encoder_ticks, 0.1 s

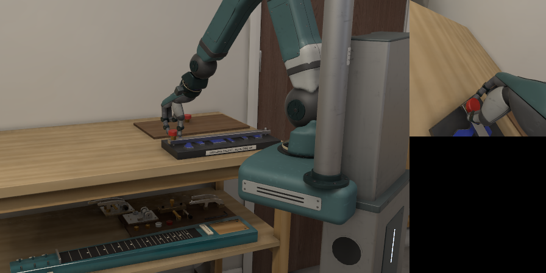R joints 10 12 130 0 0, 523 -66 69, 0 0 -100, 98 -17 0, 15, tips 11 24 125, 18 64 125, 6 44 69. Torso joints 581. Base. Camera -416 1090 454, 56 -79 -26, -81 -58 1
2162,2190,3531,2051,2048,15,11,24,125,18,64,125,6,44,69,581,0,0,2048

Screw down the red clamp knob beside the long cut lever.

2162,2190,3531,2052,2048,1,18,24,125,15,65,125,6,44,68,581,0,0,2048
